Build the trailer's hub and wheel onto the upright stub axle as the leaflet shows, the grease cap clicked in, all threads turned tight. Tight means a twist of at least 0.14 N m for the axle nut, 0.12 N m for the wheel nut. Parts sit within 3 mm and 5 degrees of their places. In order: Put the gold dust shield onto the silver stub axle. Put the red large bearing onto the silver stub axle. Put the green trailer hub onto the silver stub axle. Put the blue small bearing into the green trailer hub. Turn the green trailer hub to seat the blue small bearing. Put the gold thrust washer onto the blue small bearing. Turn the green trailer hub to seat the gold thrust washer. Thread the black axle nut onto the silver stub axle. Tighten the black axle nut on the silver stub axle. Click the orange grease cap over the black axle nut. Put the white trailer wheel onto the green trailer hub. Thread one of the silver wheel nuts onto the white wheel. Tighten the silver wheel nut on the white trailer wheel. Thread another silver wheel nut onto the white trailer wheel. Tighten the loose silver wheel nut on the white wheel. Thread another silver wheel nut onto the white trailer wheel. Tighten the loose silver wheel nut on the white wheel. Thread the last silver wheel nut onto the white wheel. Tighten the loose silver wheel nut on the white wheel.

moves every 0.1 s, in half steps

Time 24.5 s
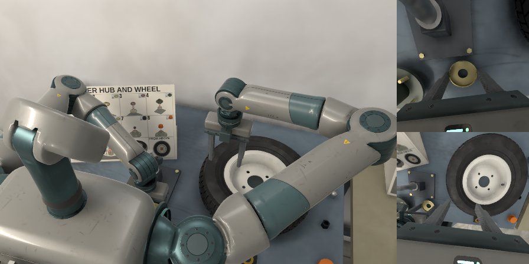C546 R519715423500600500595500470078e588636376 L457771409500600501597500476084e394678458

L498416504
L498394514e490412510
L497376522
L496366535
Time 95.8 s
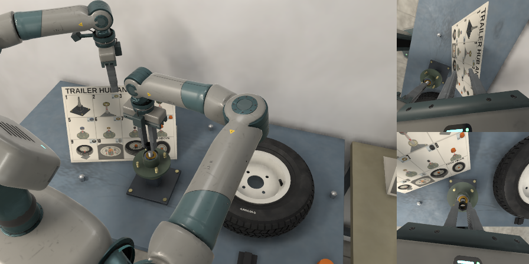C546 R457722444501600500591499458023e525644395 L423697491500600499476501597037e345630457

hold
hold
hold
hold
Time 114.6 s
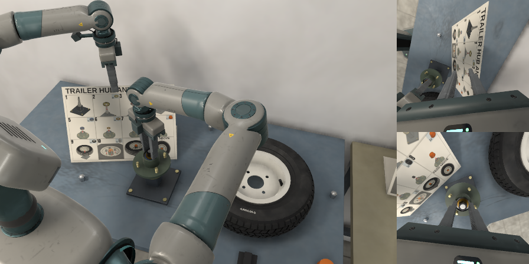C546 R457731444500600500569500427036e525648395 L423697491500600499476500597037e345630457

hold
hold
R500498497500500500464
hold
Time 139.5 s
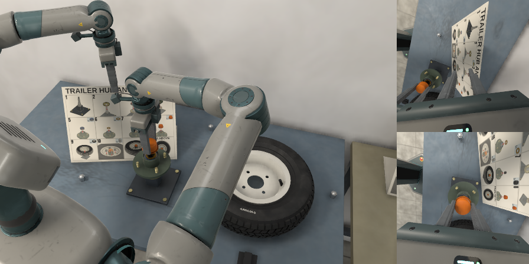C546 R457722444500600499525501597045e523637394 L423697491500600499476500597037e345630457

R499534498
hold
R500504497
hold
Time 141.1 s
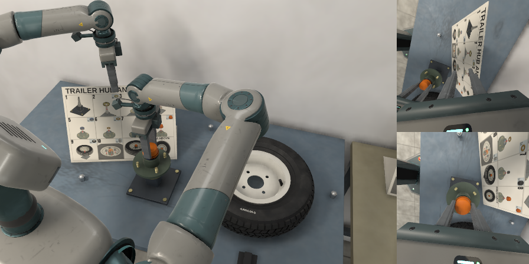C546 R457728444500600500525500597045e524640395 L423697491500600499476500597037e345630457

R497520500
R499520498
R502520499
R502518499
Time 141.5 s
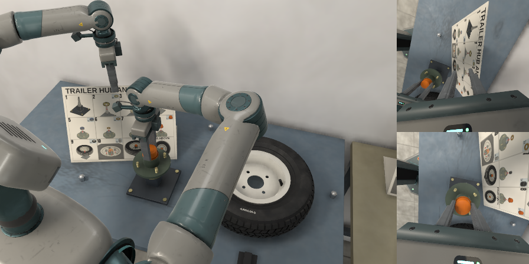C546 R457731444500600500525500597045e523642395 L423697491500600499476500597037e345630457

hold
hold
hold
hold
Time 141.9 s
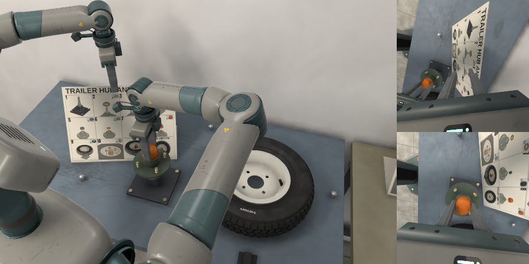C546 R457731444500600500525500597045e523642395 L423697491500600500476500597037e346631458

R502510499
R502504499
R502498499
R502494499
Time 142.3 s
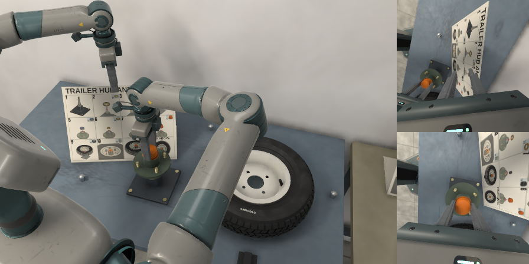C546 R457731444500600500525500597045e523642395 L423697491500600499476500597037e346631458

R500492497
hold
hold
R500496497
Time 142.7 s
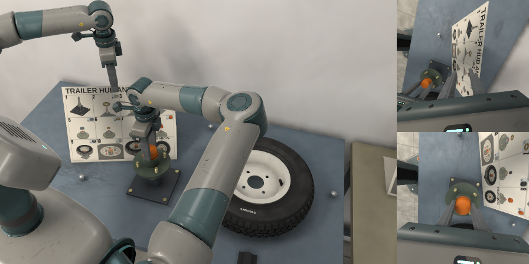C546 R457731444500600500525500597045e523642395 L423697491500600499476500597037e345630457

R502498499500500500518
hold
hold
hold
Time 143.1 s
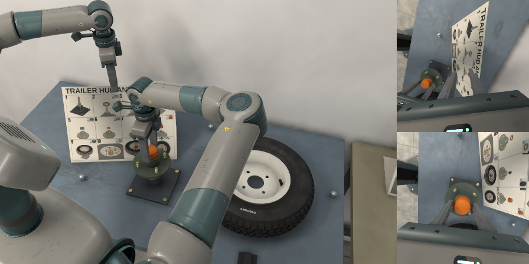C546 R457731444500600500525500597063e523642395 L423697491500600499476500597037e345630457

R502498496 L500496500499500498500
R501480494 L496488511493500488500
R504458495502500499503 L490480527484500472500
R512444493503496500500 L478482554470500450500
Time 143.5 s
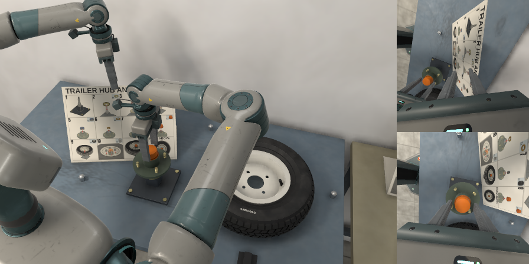C546 R457727444500600500525500597066e523640395 L423695494508600494476508597037e343632457

R529442488501490502505 L469492578461500432500
R563452480502482503500 L465516591456500421500
R595464474504474505505 L470538587456498418500
R622478466504470505500 L486552561463498428500
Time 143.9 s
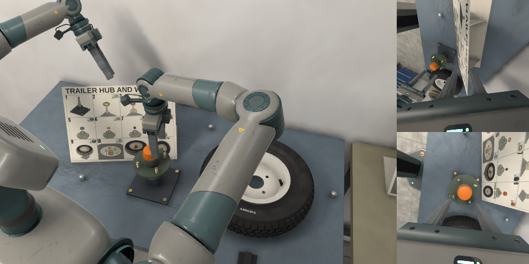C546 R467720441498600502514498599077e532636389 L417698508547583470487540591037e336646458

R633486461505466506505 L500550533472498443500
R634490459505466506500e607508415 L507534510484498465500
R633494458506466505506 L504516499
R633498461505466504500
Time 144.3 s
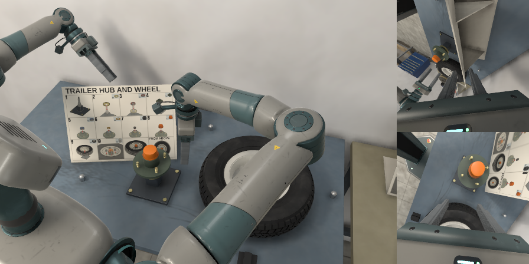C546 R486719436494600504498496600088e551637375 L418704511563569463495551586037e337657459

R634502459505466504505
R634504462505466504500
R636506461507466502505
R634508462508466504500
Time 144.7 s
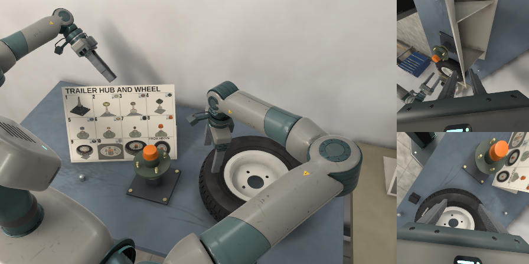C546 R511719430491599506476492597098e565641359 L418704511563568463495551586037e336658459

R633510461510466503506
R633512461510466503500e554526405
R633514461508466501505
R634516462508466501500
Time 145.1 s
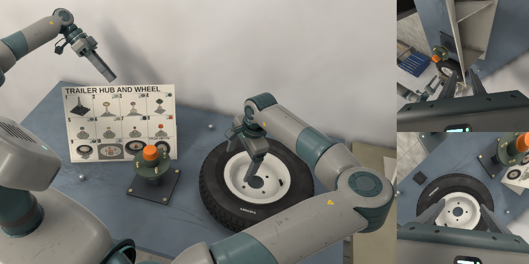C546 R532722424487599509458486590109e575645342 L418704511563568463495551586037e336658459

R634518462508466501505
R634520462510466503500
R633524461510466503506
R631526462511466502500
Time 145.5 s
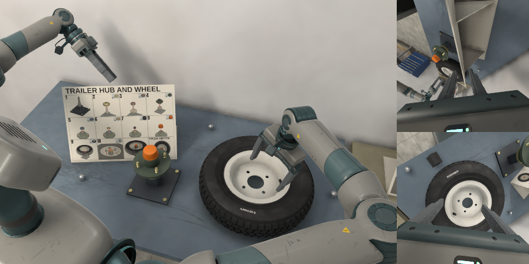C546 R554725418483598511442481579120e581650328 L418704511563568463495551586037e336658459

R628530461510468500505e515530446
R628536464512468499500e511526452
R624544465510468500503
R606552471510470500500
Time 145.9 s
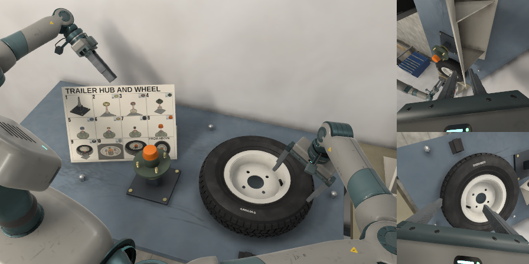C546 R575731412480597514429476566128e583655319 L418704511563568464495551586037e336658459

R580556477510476500500
R544558489507484500500
R516554498
R498536501
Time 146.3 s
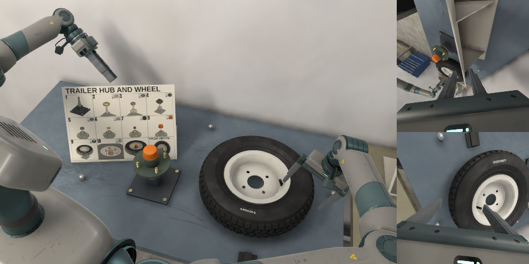C546 R583741411478596515423474558128e583660317 L418704511563568464495551586037e336658459

hold
hold
hold
hold
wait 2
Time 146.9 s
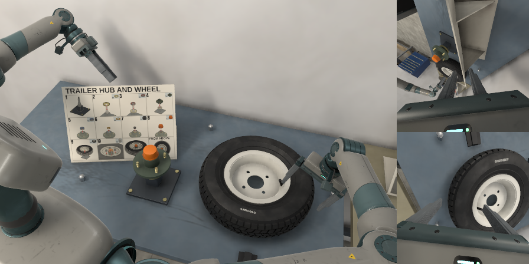C546 R582742411479597516423474558128e583662317 L418704511563568463495551586037e336658459

hold
R497498500
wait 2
L510510490
L522522483
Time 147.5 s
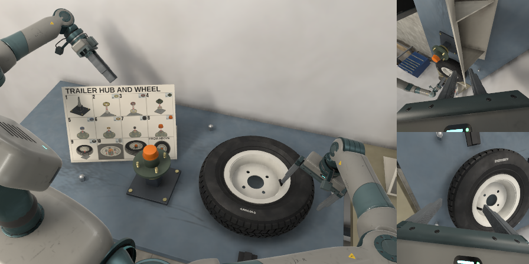C546 R582742411479597516423474558128e583662317 L419705510563568464495551586037e336658459

L535536476
L541542474
L541542474
L535536476e515514506
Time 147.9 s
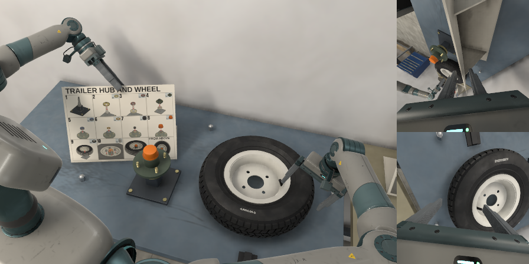C546 R582742411479597516423474558128e583662317 L424711507563568463495551586037e337661459

L524524485e514508505
Le510500503
L504504495
hold
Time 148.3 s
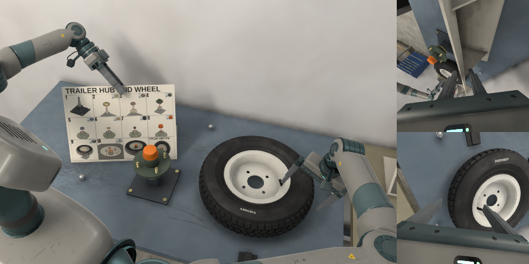C546 R582743411479597516423474558128e583662317 L427714505563568463495551586037e337661459

hold
L498498497500500500463
hold
hold
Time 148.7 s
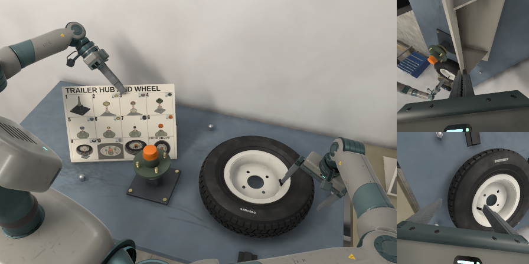C546 R582742411479597516423474558128e583662317 L427714505563568463495551586003e337661459

hold
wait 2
L497496502500494500500
L493492508500490500500
L488492511500484500500
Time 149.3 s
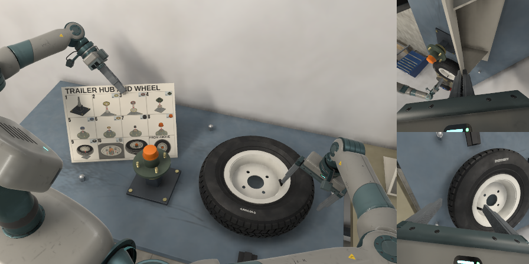C546 R582743411479597515423474558128e583662317 L427714506564568466492550586003e336661458

L485492514498480501500
L484492515500478500500
L484494515498478501500
L485500514499480498500
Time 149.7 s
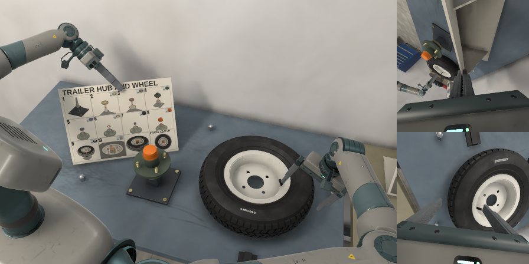C546 R582742411479597516423474558128e583662317 L425713509567569473483550585003e330661456

L490504510497484500500
L492504506
L496502501
hold
hold
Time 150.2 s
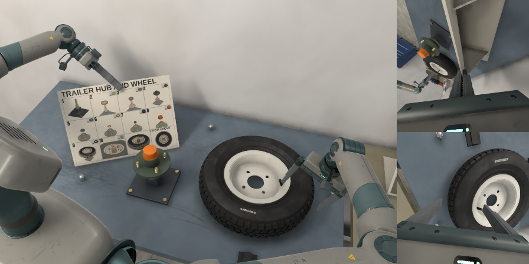C546 R582742411479597516423474558128e583662317 L424714510569568477478551583003e328661455

L499502498500500500532
hold
hold
hold
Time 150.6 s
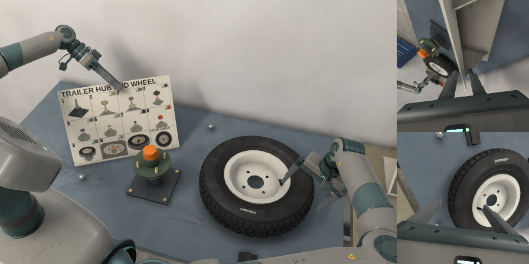C546 R582742411479597515423474558128e583662317 L423714510569568477478551583035e328661455

L498494497
L484480502
L466464508
L446442515504504499503
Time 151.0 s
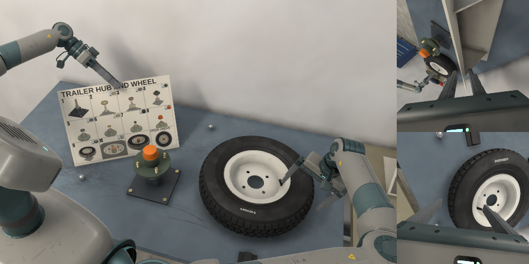C546 R582742411479597516423474558128e583662317 L421711511569568477478551583035e327660455

L440428513510510500508
L472428499523520500500
L518440477533532500517
L569460456543546500500
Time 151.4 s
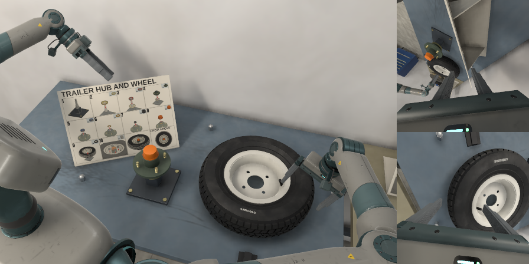C546 R582742411479597516423474558128e583662317 L417701511567571478488539591052e325656454

L604480442551556502508e544480519
L622498436556562501500e559484526
L627510433554564499508e568486527
L626520431553566500500
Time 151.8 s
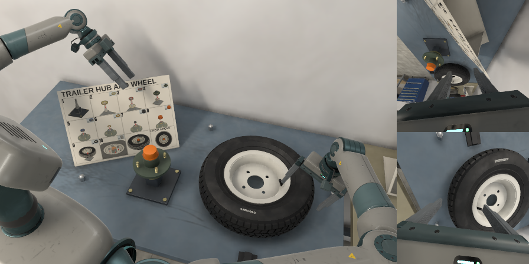C546 R582743411479597515423474558128e583661317 L437701501559578479521510597068e332653457

L626524431550568500509
L627528433550570500500
L625532434547570500508
L625536434547572500500
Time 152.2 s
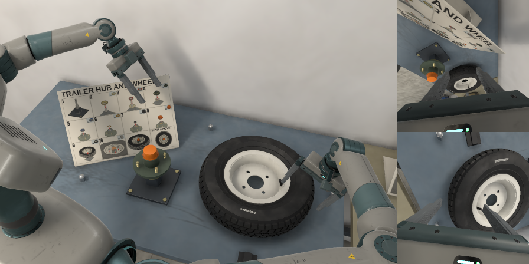C546 R582742411479597516423474558128e583662317 L455705492551583480553488584085e347653462

L624538435544572499509e621502522
L622542436543574500500
L620544437541574502508
L619548436538576501500
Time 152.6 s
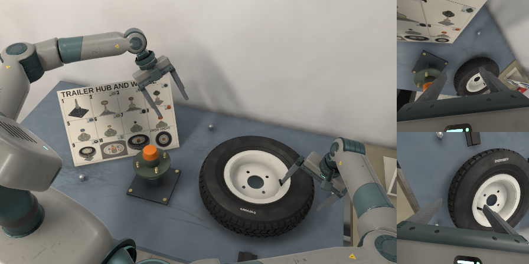C546 R582742411479597516423474558128e583662317 L478713480541589481584470545102e366653465

L619550436537576502509
L618554437534576502500
L616556438534578502508
L613562438531578502500
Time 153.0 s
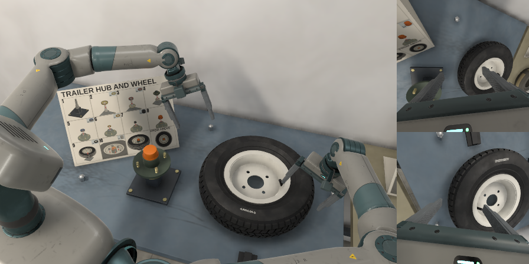C546 R582743411479597516423474558128e583662317 L495721472533593482594467504119e389656463

L610566440530580503508
L601578442527580502500
L590586447524576502500
L566582461518558501500
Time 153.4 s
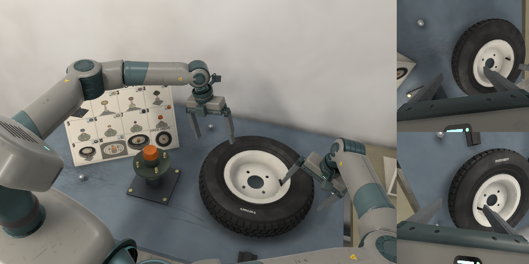C546 R582743411479596516423474558128e583661317 L514735461523596484584472453127e412662457

L540570473513536500500
L518544487
hold
L499506498502502499500
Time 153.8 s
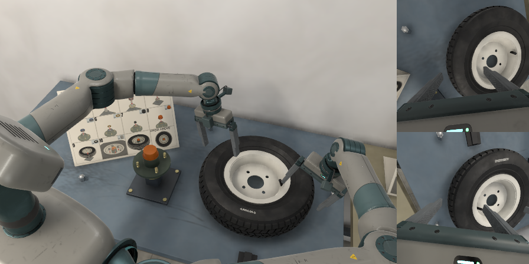C546 R582742411479596516423474558128e583661317 L518742459521597485578475443127e420667453

hold
hold
hold
R493512500 L499512498e511504494
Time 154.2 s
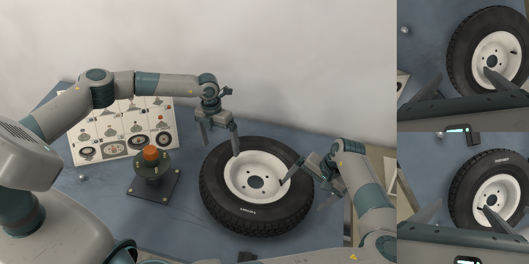C546 R582743411479596516423474558128e583661317 L518743459521597485578475442127e420667453

R488526501 L499526496
R485538504 L501538494
R486544505 L504544492
R486546505 L507546492
